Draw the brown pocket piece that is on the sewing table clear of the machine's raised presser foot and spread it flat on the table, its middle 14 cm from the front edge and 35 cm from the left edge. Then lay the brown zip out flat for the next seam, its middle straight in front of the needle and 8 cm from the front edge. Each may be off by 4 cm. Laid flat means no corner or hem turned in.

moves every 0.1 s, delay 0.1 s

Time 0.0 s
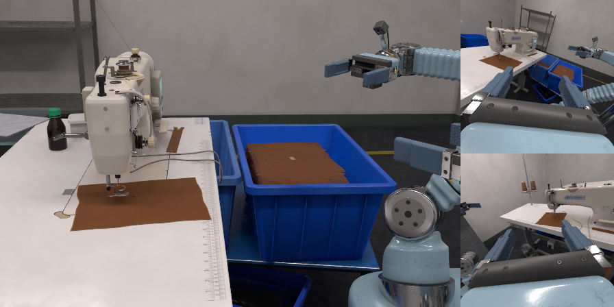C518 R560545522423507436436496577094e652548495 L559545402451507587587496550094e663565361

R500499500 L500499500
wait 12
L493501505499500499466
L484504510497499498500
L473508517495499497500
L465511521493499496500
L458514524492498495500
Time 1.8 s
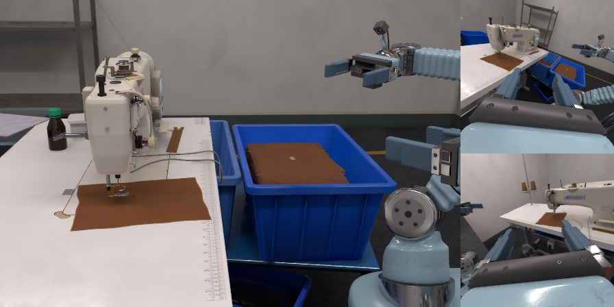C518 R560545522423507436436496577094e652548495 L553547406450511586586496550060e659561361

L455515526491498495500
L454515528491498495500
L453515528491498495500
L453515527491497495500
L454515527491497495500
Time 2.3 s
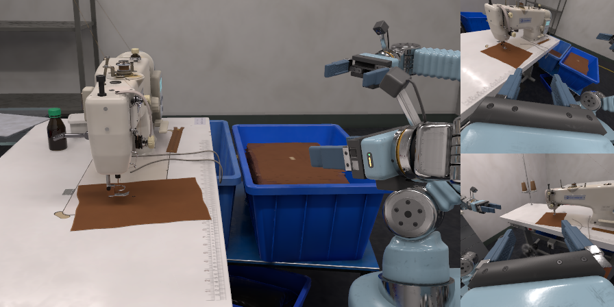C518 R560545522423507436436496577094e652548495 L531555420450529582585496553060e639546364

L454514527492497495500
L454514526492498495500
L454514526491498495500
L454515526491497495500
L455515526491497496500
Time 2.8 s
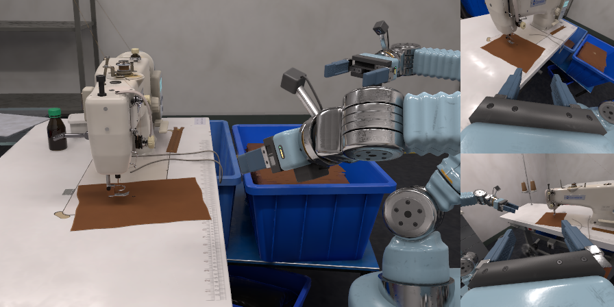C518 R560545522423507436436496577094e652548495 L507563434452547574583497556060e612536371

L455516526491498496500
L455519526491498495500
L457523525491497495500
L460527523492497495500
L463529521492498496500
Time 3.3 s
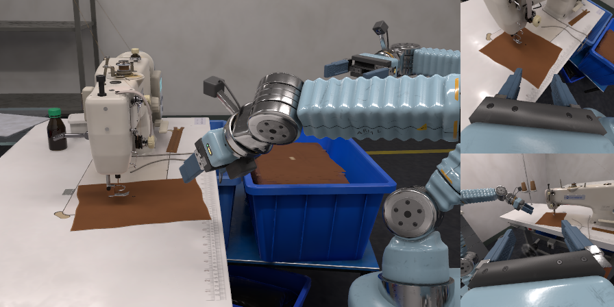C518 R560545522423507436436496577094e652548495 L483574447454563563580499560060e585536381

L468529518494498497500
L475525515
L481519511499499500500
L487513507
L494506503
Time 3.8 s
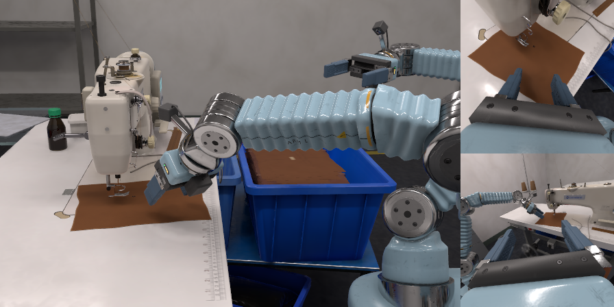C518 R560545522423507436436496577094e652548495 L469587456457570557579500561060e567541391

hold
hold
hold
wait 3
L501496499
L502496499
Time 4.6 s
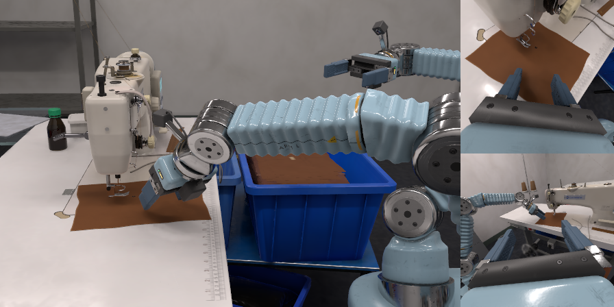C518 R560545522423507436436496577094e652548495 L466590458456570556579500562060e565542392

hold
L501498500
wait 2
L501499500
L501502500
L501504499
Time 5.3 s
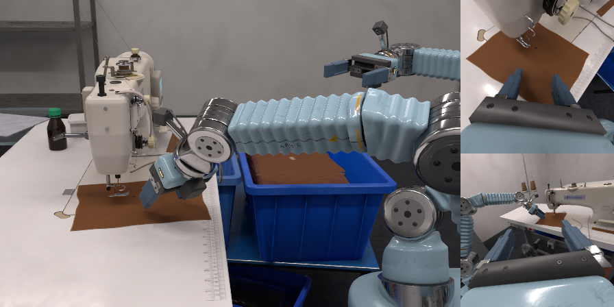C518 R560545522423507436436496577094e652548495 L467590458456570556579500562060e565542392

L501504499
L501504500
L501504500
L501504500
L501504499
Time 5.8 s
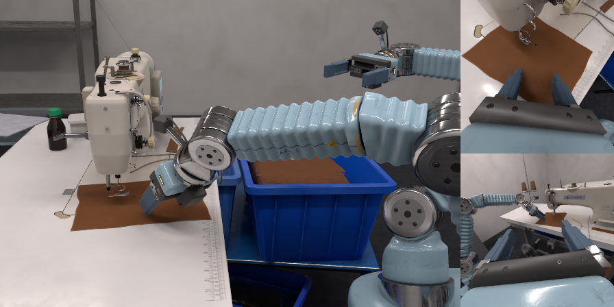C518 R560545522423507436436496577094e652548495 L467593457456570556579500562060e565542392

L501505499
L501505500
L501498500
hold
hold
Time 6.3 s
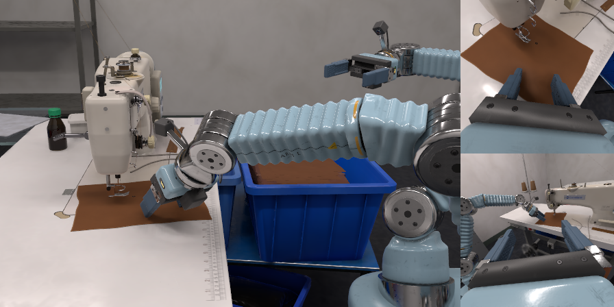C518 R560545522423507436436496577094e652548495 L467594457456570557579500562060e565542392

hold
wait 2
L501499497
L501499491
L502500482500501500500
L503500472500502500500
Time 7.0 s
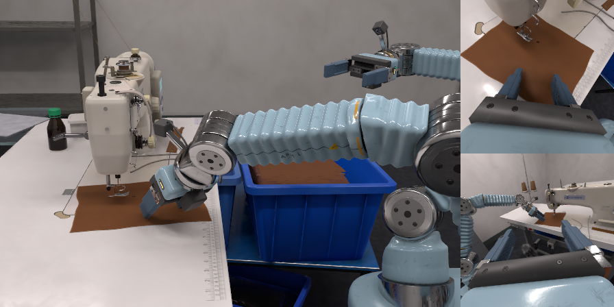C518 R560545522423507436436496577094e652548495 L467594455456570556579500562060e565542391

L504500464500502500500
L504500458500503500500
L505500456500503500500
L505500455500503500500
L505500455499503500500
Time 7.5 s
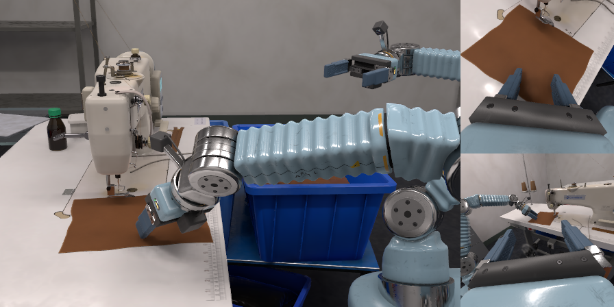C518 R560545522423507436436496577094e652548495 L468594436458569559581500558060e569542382

L504500454499503500500
L504500455
L504500455500503499500
L505500456
L504500459499503500500
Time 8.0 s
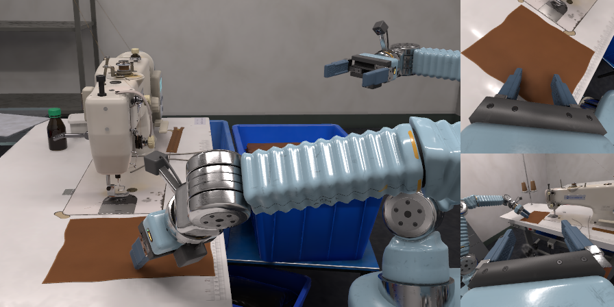C518 R560545522423507436436496577094e652548495 L470594413461570561584500554060e572543374

L504500464
L503500473500502500500
L502500482
hold
hold
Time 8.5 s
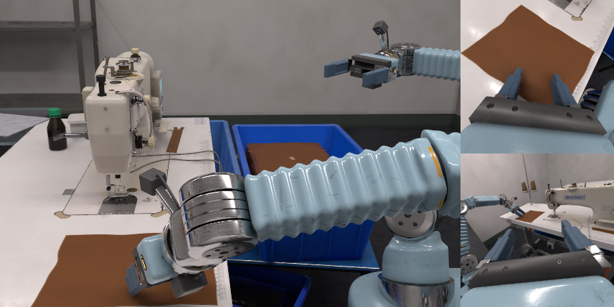C518 R560545522423507436436496577094e652548495 L472594398463569562586500552060e573545370

L500500500
hold
R500499500500500500460
R495501502501501499460 L501494499
R488503505501503498460 L502487498
R477506508502505496460 L506477496
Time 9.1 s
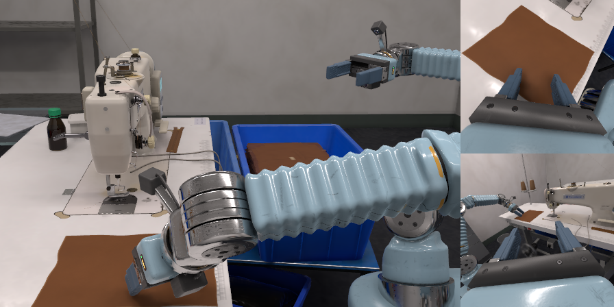C518 R559545522423508437436496577071e651547496 L472593398463570561586500552060e573545370

R467510512503507495469 L510470495
R459513514504509494500 L516467493
R454514517505511493500 L522468493
R451515518505512492500 L528472493
R451515518504512491500 L532477493
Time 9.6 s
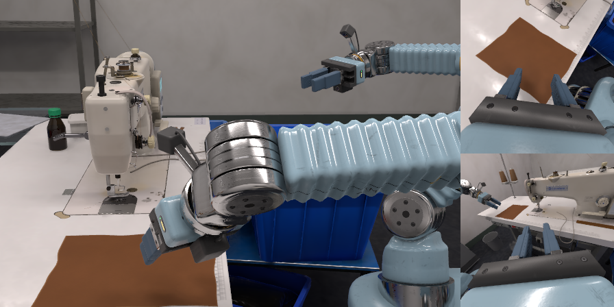C518 R541551528417519448446497584026e642541499 L478580395463570561586500552060e579542370

R452515517503511491500 L533479493
R452514517503511492500 L533479493
R452514518503512492500 L533480494
R453514518503512491500 L532481493
R452515517503512491500e465492512 L527484494
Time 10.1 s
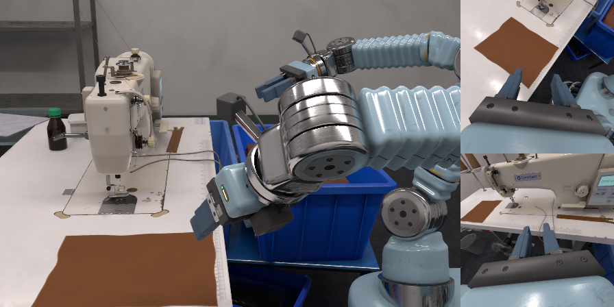C518 R515559537413535466463498593026e627535505 L494569391462570561586500552060e594538370

R452516517502512491500e464493514 L520487496
R453519516502512492500e465495517 L511492498
R456522514502511492500 L505496499
R458526511501511491500
R459529510501512491500 L501499500
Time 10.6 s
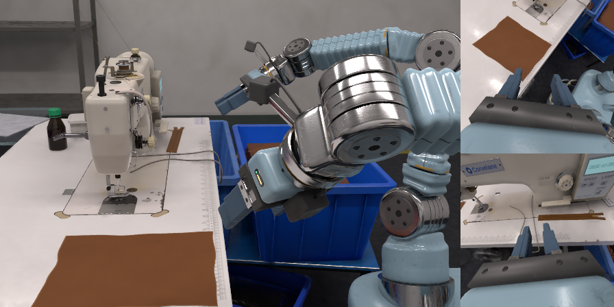C518 R488571546416552486483499599026e609532513 L503564389463570561586500552060e602536371

R464530507501511492500
R470529505500510493500
R479522503500507496500
R486515501
R492507500500501500500
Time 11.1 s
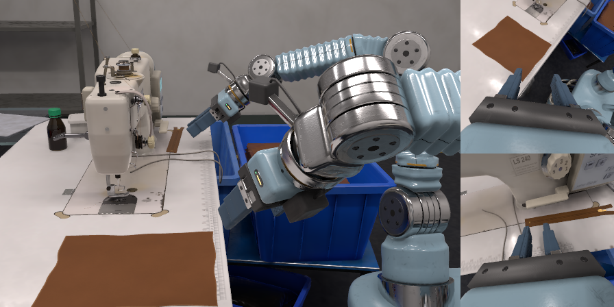C518 R472586549422562499499500600026e594534525 L503564389463570561586500552060e602536371

hold
hold
hold
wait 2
R502498500
hold
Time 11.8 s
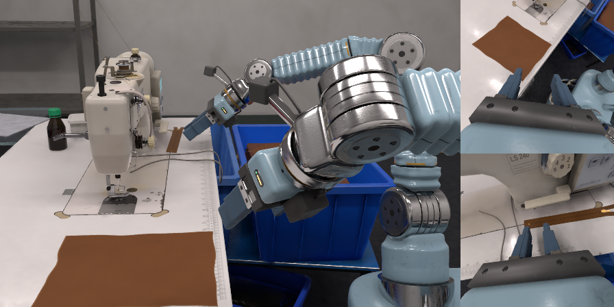C518 R471587549422562499499500600026e592535528 L503564389463570561586500552060e602536371

hold
hold
R495501499
R487504497
R481506497 L500499501
R479506497
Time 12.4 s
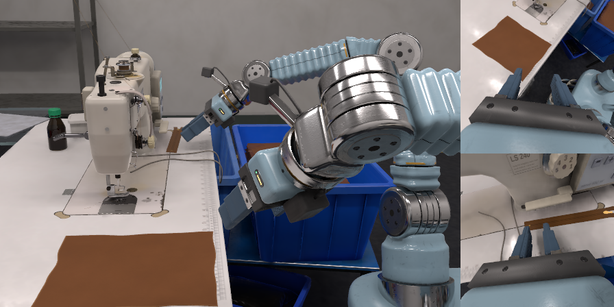C518 R468588548422563499499500600026e591536531 L503564389463570561586500552060e602536371

R480507496
R485508496
R491507497
R496505500
R499503501
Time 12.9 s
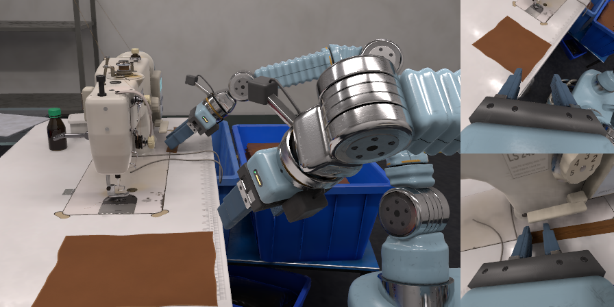C518 R459593547422563499499500600026e584541540 L503564390463570561586500552060e602536371

hold
hold
hold
R500500500500500499496
hold
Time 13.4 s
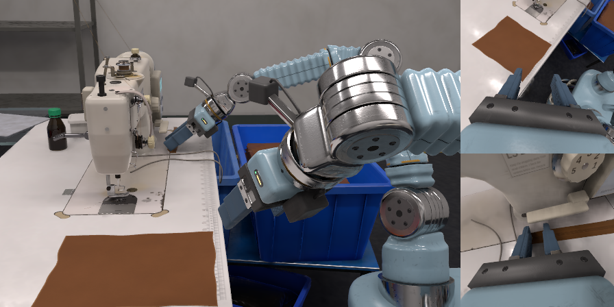C518 R459593547422562499499500600026e583541540 L503564389463570561586500552060e602536371

hold
R500500501500501501496
hold
R500500501500500500496
hold
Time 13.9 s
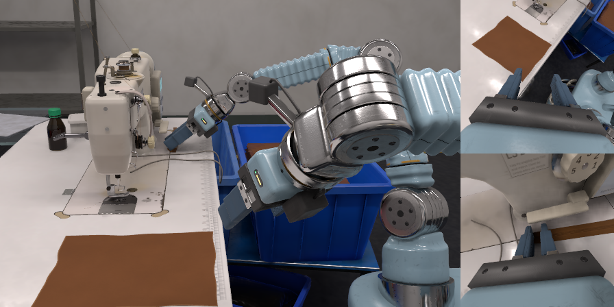C518 R459593547422562500500500600014e583541540 L503564389463570561586500552060e602536371

R500501500500500500496
hold
R500500500500500500497 L501499500
hold
R500500500500500500497
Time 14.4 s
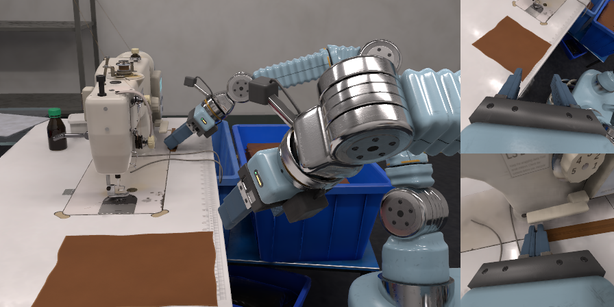C518 R459593547422563499499500600004e583541540 L503564390463570561586500552060e602536371

hold
hold
R502498501
R505493501
R509487501500500500506
R513480500
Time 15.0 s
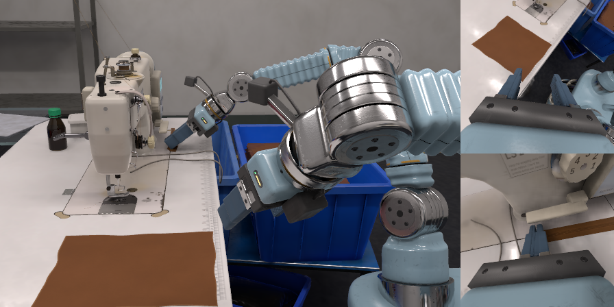C518 R459593547422563499499500600002e584541539 L503564390463570561586500552060e602536371

R513479500
R511482501
R507488501
R504494500
hold
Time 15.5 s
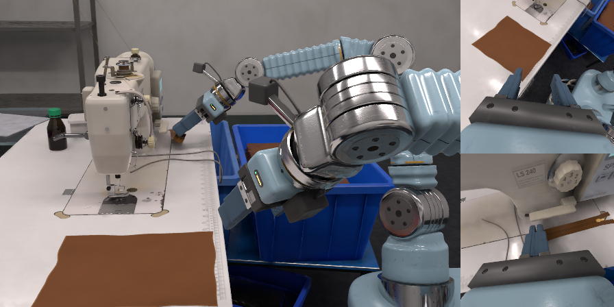C518 R465585547422563499499500600002e589538535 L503564390463570561586500552060e602536371

R501499500
hold
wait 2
R501490500
R501480501
R501466501
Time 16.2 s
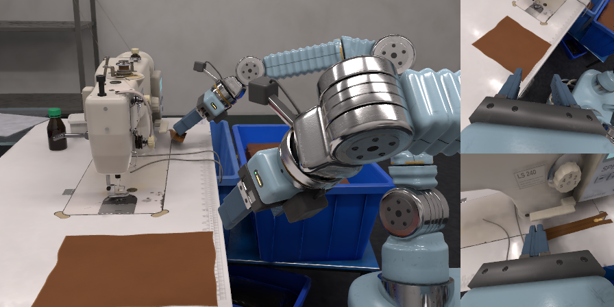C518 R465584547422563499499500600002e589537534 L503564390463570561586500552060e602536371

R501457501
R501448500
R501444500500499500500
R501443500
R500445500500498501500
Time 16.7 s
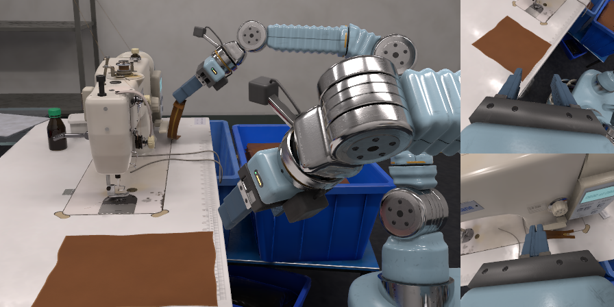C518 R465561547422563499499500600002e588537534 L503564389463570561586500552060e602536371

R501454495
R501465489
R501471485e487501493
R501479484500499500500e490498488
R502488483e497495487
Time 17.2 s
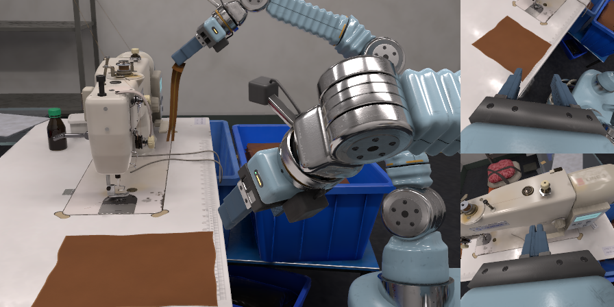C518 R465540544422563498497500600002e581540535 L503564390463570561586500552060e602536371

R502496484e503494488
R502500485e504495489
R502501485e504495489
R502501486e504495489
R502500486500499500500e503495489
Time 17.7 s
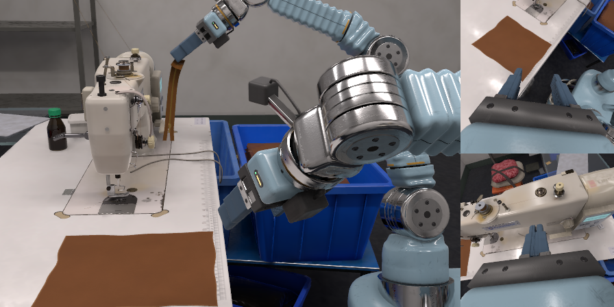C518 R466538536422563497496500600002e582537529 L503564389463570561586500552060e602537371

R502501485e503496488
R502502483e504496487
R502504482e506495485
R503505482e506495484
R503505481e506495484
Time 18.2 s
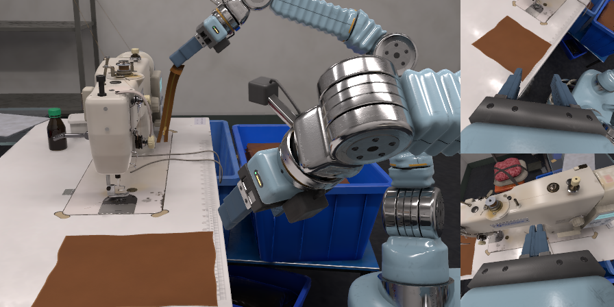C518 R466540528422563496495500600002e585535523 L503564389463570561586500552060e602536371

R503506481500499500500e506496485
R503509473e507495479
R504514460500499500500e510494470
R505518451501499500500e511494461
R506521449501498500500e511496455
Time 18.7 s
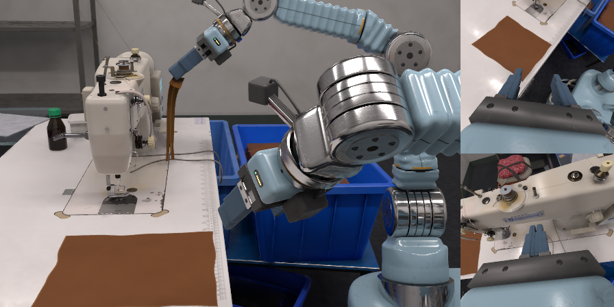C518 R467545514422563495494500600002e589532513 L503564390463570561586500552060e602536371

R505524451e509499451
R505528454e507503450
R504533457e506506450
R504535459e505509452
R504538461e504511453
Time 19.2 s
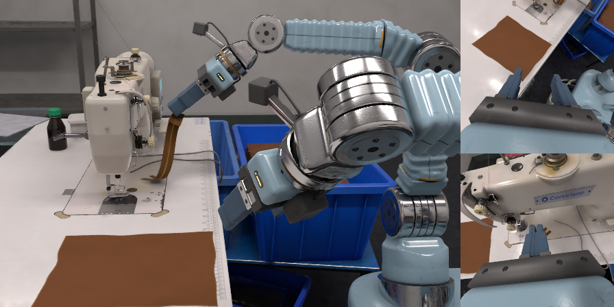C518 R469559489422563494492499600002e594532488 L503564389463570561586500552060e602537371

R505539462e503514454
R504539462e502516457
R504538461e502515465
R504535461e502514472
R504530462e502514474
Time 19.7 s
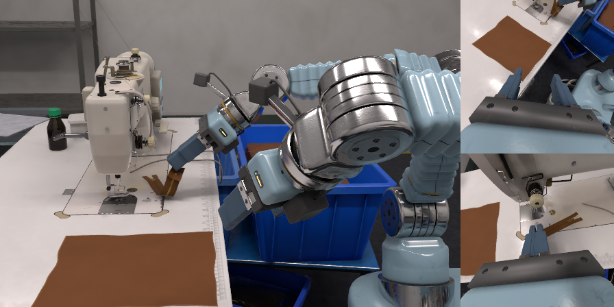C518 R470580468422563495492499600002e596539465 L503564389463570561586500552060e602536371

R504524467e502516473 L501498501
R503516474e501515477
R503511480e501511484
R502508484e501507489
R502504490e500504493
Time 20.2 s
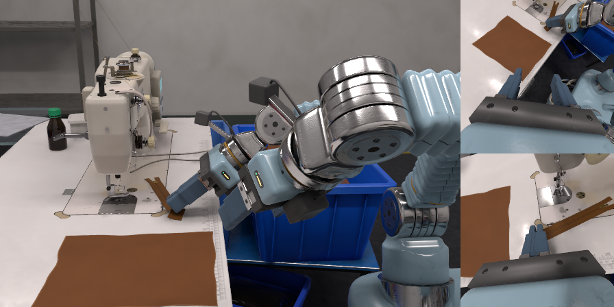C518 R471592452422563495492499600002e597547453 L503564389463570561586500552060e602537371

R501501496
hold
hold
R501499501500500500500
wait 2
R500499501
hold
R501498501
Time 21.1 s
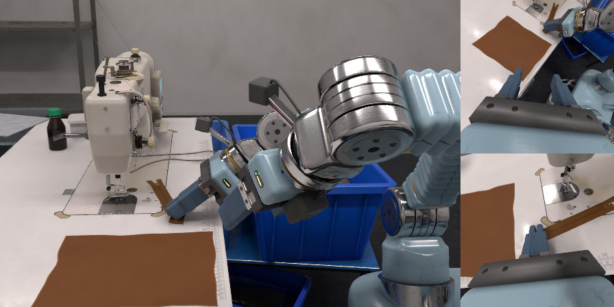C518 R472593449422562495492499600002e597548451 L503564389463570561586500552060e602536371

hold
hold
hold
R501499501500500500529
hold
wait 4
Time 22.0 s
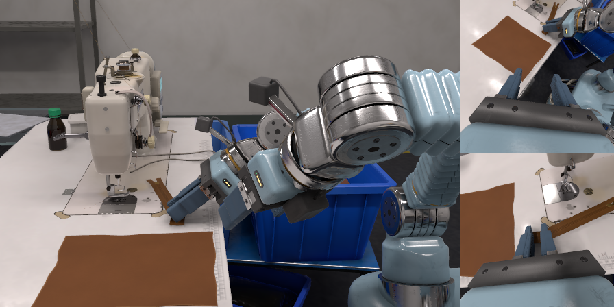C518 R472593449422562495492499600025e597548451 L503564389463570561586500552060e602536371

hold
R500499501499500500500e499508489
Re499517480
Re498522475
Re497524474
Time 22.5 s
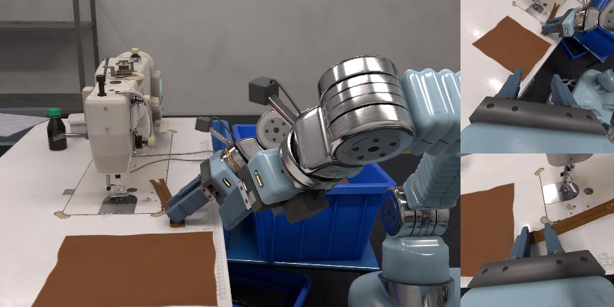C518 R472593449422562494492500600031e597551447 L503564389463570561586500552060e602536371

R501497501e496525475
R502492501e498516485
R505484501e501505496
R512475503
R519468505
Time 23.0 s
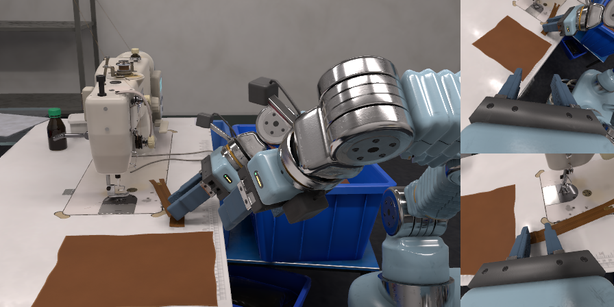C518 R473591449422563494492500600031e597560438 L503564389463570561586500552060e602536371

R526467507e520497503
R531469509e522501499
R533471510e519507494
R532472509e514512491
R525478507e507514490
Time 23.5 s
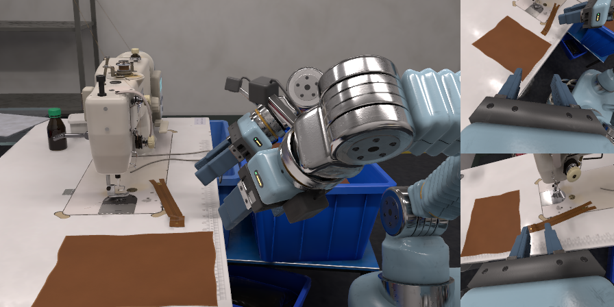C518 R486575453422562494492500600031e607559438 L503564389463570561586500551060e602536371

R517485505e501512491
R509492503e499507494
hold
hold
hold
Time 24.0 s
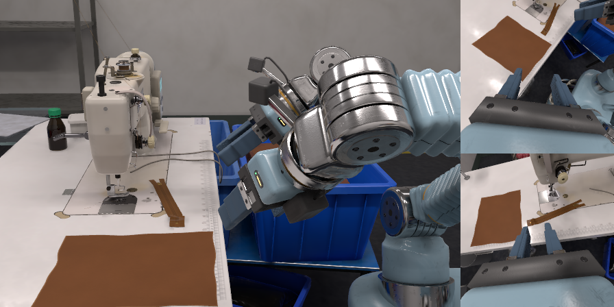C518 R494569454422563494492500600031e609564435 L503564389463570561586500552060e602536371

hold
R501498501
R501498502
hold
R500498502
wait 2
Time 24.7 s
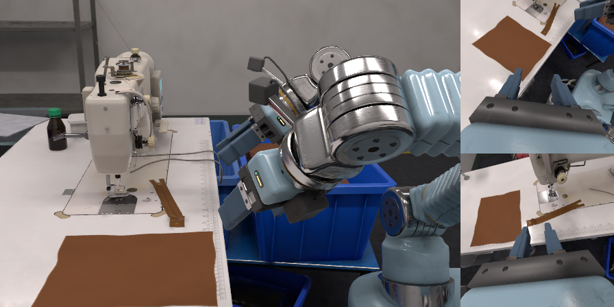C518 R493569455422563494492500600031e609564435 L503564389463570561586500552060e602536371

hold
hold
hold
hold
hold
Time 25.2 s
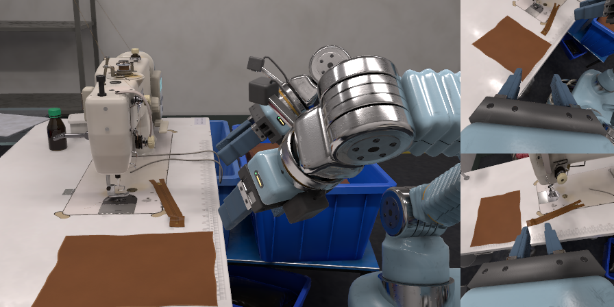C518 R493569455422563494492500600031e609564435 L503564389463570561586500552060e602536371

hold
hold
hold
hold
hold
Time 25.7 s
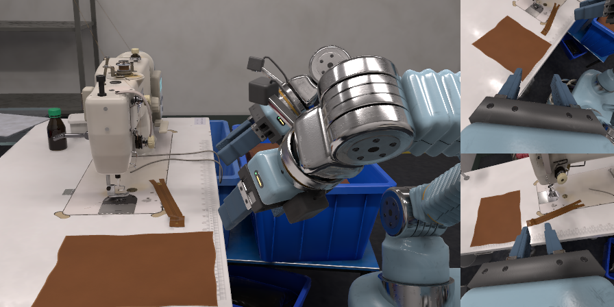C518 R493569455422563494492500600031e609564435 L503564389463570561586500552060e602536371

done
